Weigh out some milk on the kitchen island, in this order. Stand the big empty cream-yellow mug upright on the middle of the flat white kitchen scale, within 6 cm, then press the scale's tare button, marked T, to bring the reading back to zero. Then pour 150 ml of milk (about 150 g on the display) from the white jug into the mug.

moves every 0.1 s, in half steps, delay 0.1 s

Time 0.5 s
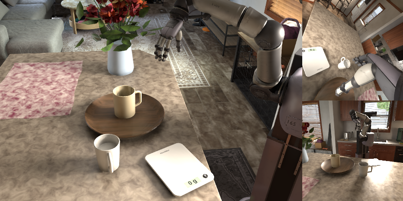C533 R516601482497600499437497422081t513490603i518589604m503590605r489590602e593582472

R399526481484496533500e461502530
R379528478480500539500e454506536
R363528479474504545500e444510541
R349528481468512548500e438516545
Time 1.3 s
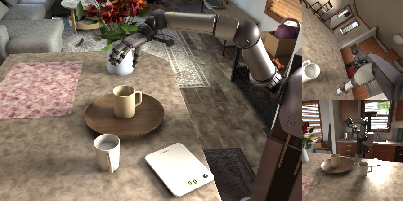C533 R472609476453585475442450436081t513490603i518589604m503590605r489590602e574587486

R355562569451572522500e431546569
R372584592450582506500e433552571
R397612609449586488500e438558573
R426642618450586468500e444562575
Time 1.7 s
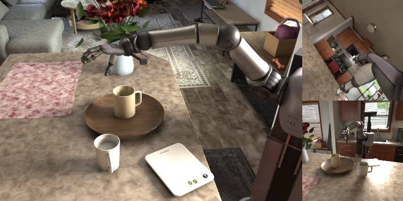C533 R448618487435572477432431478081t513490603i518589604m503590605r489590602e563595497

R458668614449582450500
R487656611451576442500e461560572
R510606614455570444500e477546567
R530558613459560448500e491530561
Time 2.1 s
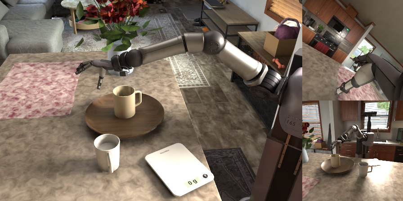C533 R440643507445582484418451530081t513490603i518589604m503590605r489590602e556604509

R543528602461550450500
R552522584462540452500
R553522563462530454500
R552520545462522458500
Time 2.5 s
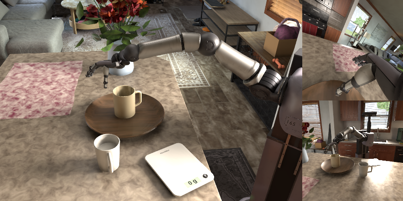C533 R446649523464590477422484561081t513490603i518589604m503590605r489590602e556608518

R550516530464516462500
R547512518468510468500
R540510508475504475500
R530506503481502483500
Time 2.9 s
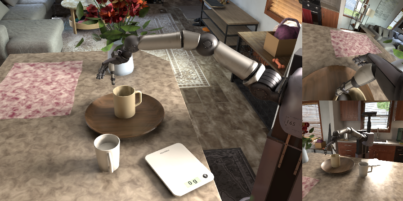C533 R454651527480590461427513567081t513490603i518589604m503590605r489590602e556610523

R520504501487500489500
hold
hold
hold
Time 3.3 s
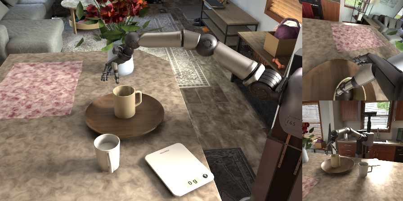C533 R457652528486588455429523566081t513490603i518589604m503590605r489590602e556612524

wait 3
R506502498
R508502498
hold
hold
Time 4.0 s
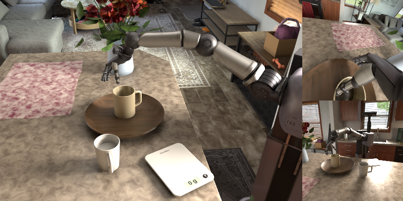C533 R458652528486588455429523566081t513490603i518589604m503590605r489590602e557611525

hold
hold
R506510506t500505501i500495501m500495500r500495500
R511522513t500512501i500488501m500488500r500488500e506492504
R519542527i500487501m500488500r500488500e510488507
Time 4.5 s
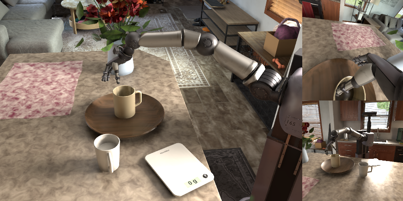C533 R458653528486588455429523566081t513492604i518586605m503587605r490587602e557610525

R524558539t500512500i500489500m500488500r500488500e510488509
R522568541t500511500i500489500m500488500r500488500e506496510
R518572535t500512500i500489500m500488500r500488500e500504504
R511570521t500513500i500489500m500488500r500488500e492510496
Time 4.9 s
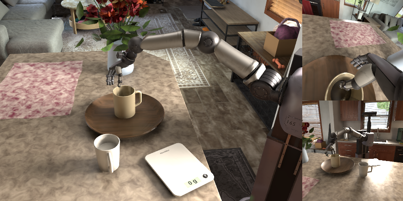C533 R461661534486588455428523566051t513507605i518570606m503571605r490571602e559609527

R504562510t500511500i500488500m500488500r500488500e490512491
R502548502t500510500i500487500m500488500r500488500e487512489
R500534498t500510500i500494500m500495500r500495500
Rt500503500i500495500m500494500r500495500
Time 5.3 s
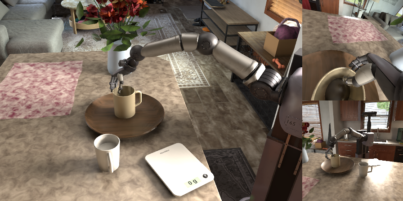C533 R462671536486588455429523566024t513520605i518556606m503557606r490557602e557611525

Rt500504500
Rt500504499i500495499m500498499
Rt501515495i500489497m500495498r500493500
Rt500505500i500494500m500495500r500494500
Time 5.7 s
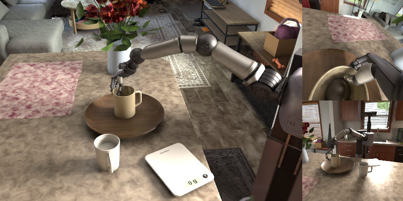C533 R461672536486588455429523566014t513526604i518551605m503553605r490553602e557611525

Rm500496501r500494500
Rt500494502i500498501m500497501r500494500
Ri500495500m500495500r500494500
Rm500495500
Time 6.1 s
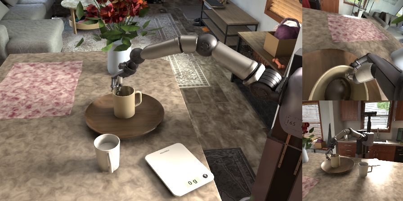C533 R461672536486588455429523566006t513528605i518546606m503548605r489546603e557611525

Rt500498500m500495500r500499499
Rt501517495i499491496m500497498r501496498
Rt504533485i498483491m501493495r501495498
Rt506541475i498478486m501490493r501495497
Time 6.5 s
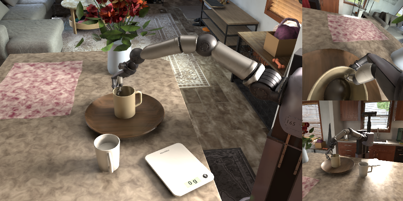C533 R461673536486588455429523566001t513529604i518541605m503544605r490542602e557611525

Rt506538476i498478486m501490493r501495497
Ri497476486m500489494
hold
hold
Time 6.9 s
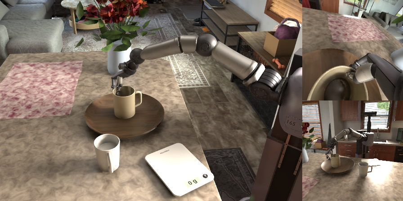C533 R461673536486588455429522566000t512531604i518541605m504543604r490542601e557611525

Rr500496498
R502496498t507538475i497476485m503490494r500497499
R502488498
R504476496
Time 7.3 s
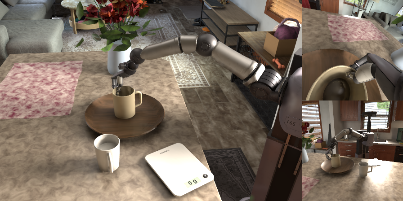C533 R461672536486588455429522566000t512531604i518541605m502543604r490541601e557611525

R506460490
R509448476500498500500r501495498
R510436455500496500500
R513438429500494498500
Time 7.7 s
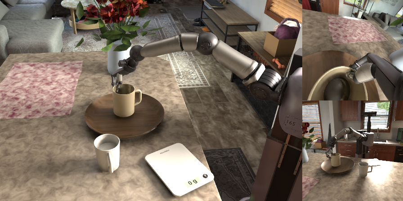C533 R461667534486588455428522566000t512531604i518540605m504543604r490541602e558607523

R515444405498492498500
R520454385498490498500
R524462373498488498500
R532470368500486498500
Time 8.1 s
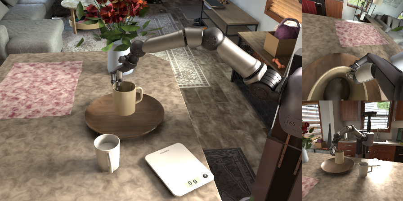C533 R463658519488588454425522563000t512531604i518540605m504543604r490541602e561599515

R540476368500486498500
R550482369500486500500
R560486373498486500500m501490495r501494497
R568492375498486498500
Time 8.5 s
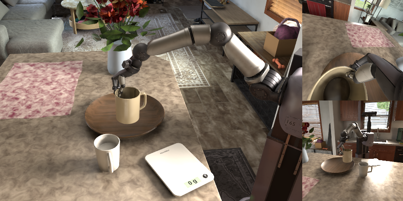C533 R469654497492588454421522557000t512531604i518540605m504543604r490541602e566591505

R572494376500486498500
R576498380500486498500
R580502384500486498500
R589508391498486498500
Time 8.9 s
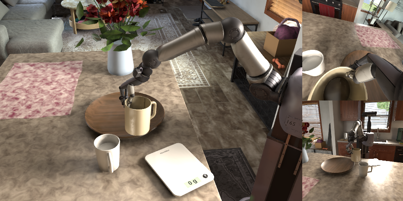C533 R481654477496588454417522551000t512531604i518540605m507543604r489541602e574585495

R595514399498486498500t508538475
R602520407498486500500
R606524413500488500500
R600528423500488498500
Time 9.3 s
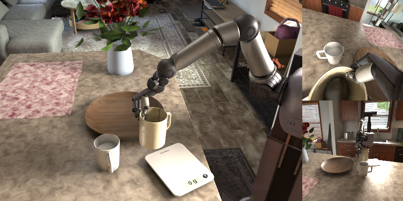C533 R496656460499588453413522544000t513531604i518540605m507543604r489541602e584580488

R589534434500490498500
R570538449500492498500
R550538465500494498500t508538475m497490494r502493497
R531534478
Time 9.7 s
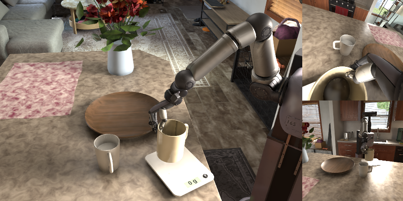C533 R509662450501588453411522539000t513531604i518540605m507543604r489541602e590579482

R517526489
R508518496
R504508500
hold
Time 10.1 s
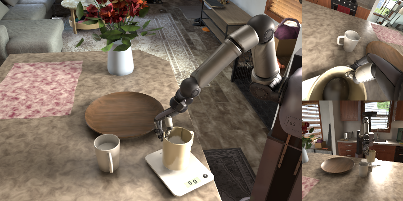C533 R512666448502588453410523538000t513531604i518540605m507542604r490540602e589580481

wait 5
R502498502
hold
hold
R504500502t509539474r501493496
R504504502504500498500
